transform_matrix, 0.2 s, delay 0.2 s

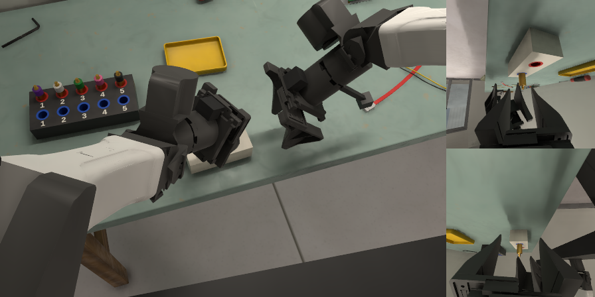R 405 -46 53, -3 66 -75, -100 2 6, 75. L 386 65 78, 45 -68 -58, 83 56 -2, 41. Camera 62 143 668, 46 -11 -88, -19 -98 2
right matrix: -0.059 -0.998 -0.030 0.405 -0.755 0.025 0.655 -0.046 -0.653 0.061 -0.755 0.053; gripper: 0.075
left matrix: -0.334 0.829 0.449 0.386 0.469 0.559 -0.683 0.065 -0.817 -0.018 -0.576 0.078; gripper: 0.041

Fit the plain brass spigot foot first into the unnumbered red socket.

right matrix: -0.057 -0.998 -0.030 0.405 -0.755 0.023 0.656 -0.046 -0.654 0.060 -0.754 0.053
left matrix: -0.334 0.827 0.452 0.392 0.473 0.562 -0.679 0.059 -0.815 -0.013 -0.579 0.065
